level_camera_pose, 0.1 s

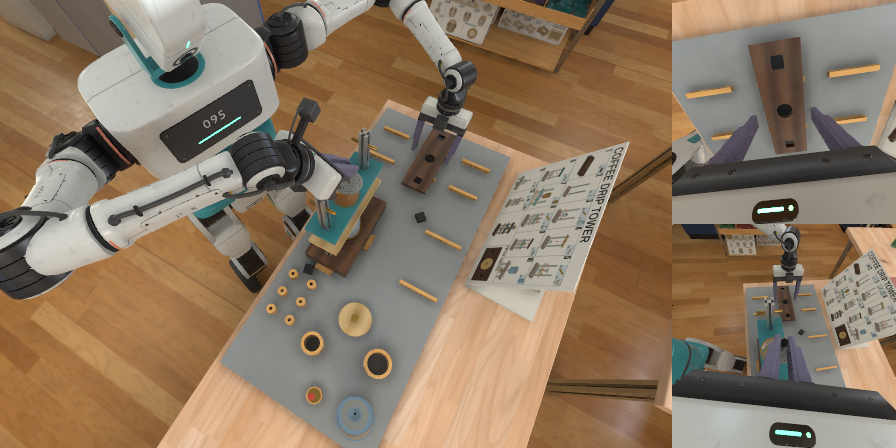R -4 583 379, 46 77 45, 70 0 -72, 12. L 250 897 631, -9 99 -15, 87 0 -50, 98. Base. Camera 970, -4 91 40, 100 5 0
R499646345546577545570500428012 L563724408491599485587500450098 B500500500

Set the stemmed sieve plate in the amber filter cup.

R497647348545577545570500429000 L563724408492599485587500450098
